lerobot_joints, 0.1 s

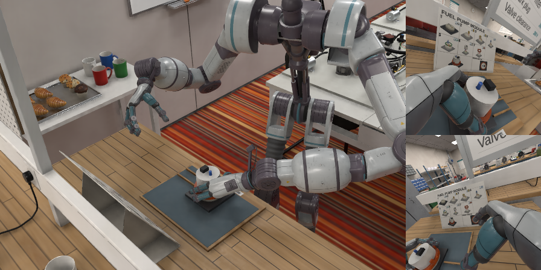R joints -8 30 45 135 71 -69 42, 453 -424 206, 34 68 -65, 89 -45 0, 103, tips 21 -4 153, 30 120 154, 6 119 154. L joints 74 39 -85 108 74 -24 48, 550 -139 64, -41 -67 -62, -86 52 1, 105, tips 21 5 153, 30 -125 155, 7 -117 155. Torso joints 512. Camera 1674 486 1175, -72 -40 -57, -45 89 -7
{"right_j1.pos": -7.7, "right_j2.pos": 29.6, "right_j3.pos": 45.0, "right_j4.pos": 135.2, "right_j5.pos": 70.9, "right_j6.pos": -68.8, "right_j7.pos": 41.6, "right_grip.pos": 87, "right_thumb_x.pos": 21.4, "right_thumb_y.pos": -3.9, "right_thumb_z.pos": 153.4, "right_index_x.pos": 29.9, "right_index_y.pos": 119.7, "right_index_z.pos": 154.4, "right_middle_x.pos": 5.9, "right_middle_y.pos": 119.4, "right_middle_z.pos": 154.5, "left_j1.pos": 73.5, "left_j2.pos": 38.5, "left_j3.pos": -84.6, "left_j4.pos": 108.4, "left_j5.pos": 74.2, "left_j6.pos": -23.7, "left_j7.pos": 47.5, "left_grip.pos": 88, "left_thumb_x.pos": 21.4, "left_thumb_y.pos": 4.6, "left_thumb_z.pos": 153.3, "left_index_x.pos": 29.9, "left_index_y.pos": -125.0, "left_index_z.pos": 155.0, "left_middle_x.pos": 6.6, "left_middle_y.pos": -117.1, "left_middle_z.pos": 154.8, "t1.pos": 511.9}

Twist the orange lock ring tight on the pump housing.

{"right_j1.pos": -7.7, "right_j2.pos": 29.6, "right_j3.pos": 45.0, "right_j4.pos": 135.3, "right_j5.pos": 70.8, "right_j6.pos": -68.8, "right_j7.pos": 41.6, "right_grip.pos": 87, "right_thumb_x.pos": 21.5, "right_thumb_y.pos": -3.8, "right_thumb_z.pos": 152.9, "right_index_x.pos": 29.8, "right_index_y.pos": 120.0, "right_index_z.pos": 154.2, "right_middle_x.pos": 5.9, "right_middle_y.pos": 119.6, "right_middle_z.pos": 154.5, "left_j1.pos": 73.4, "left_j2.pos": 36.3, "left_j3.pos": -81.7, "left_j4.pos": 102.9, "left_j5.pos": 96.8, "left_j6.pos": -31.1, "left_j7.pos": 21.3, "left_grip.pos": 76, "left_thumb_x.pos": 23.5, "left_thumb_y.pos": -38.0, "left_thumb_z.pos": 153.2, "left_index_x.pos": 29.5, "left_index_y.pos": -99.2, "left_index_z.pos": 158.6, "left_middle_x.pos": 6.1, "left_middle_y.pos": -106.5, "left_middle_z.pos": 154.3, "t1.pos": 512.0}
